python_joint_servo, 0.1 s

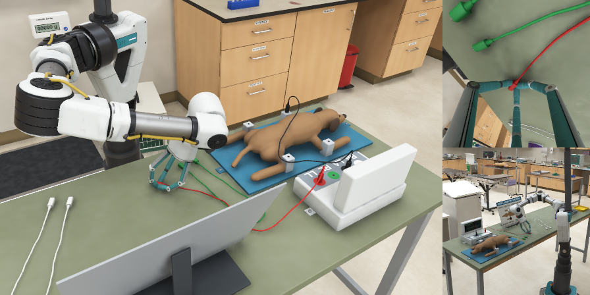R joints 109 43 -115 101 -71 98 -64, 402 -205 10, -42 -21 -88, 47 -88 -1, 5, tips 0 -16 198, 3 4 197, -5 4 198. Torso joints 267. Base. Camera 987 -772 728, -45 67 -59, 82 57 3
arm.servo_j([1.906, 0.749, -2.005, 1.766, -1.237, 1.702, -1.114])
arm.gripper.move(0.005)
arm.move_thumb(0.000, -0.016, 0.198)
arm.move_index(0.003, 0.004, 0.197)
arm.move_middle(-0.005, 0.004, 0.198)
torso.move(0.267)
base.move(0.000, 0.000, 0.000)

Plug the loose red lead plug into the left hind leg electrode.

arm.servo_j([1.943, 0.746, -1.988, 1.786, -1.221, 1.722, -1.086])
arm.gripper.move(0.032)
arm.move_thumb(0.000, 0.011, 0.188)
arm.move_index(-0.024, -0.014, 0.181)
arm.move_middle(0.025, -0.015, 0.181)
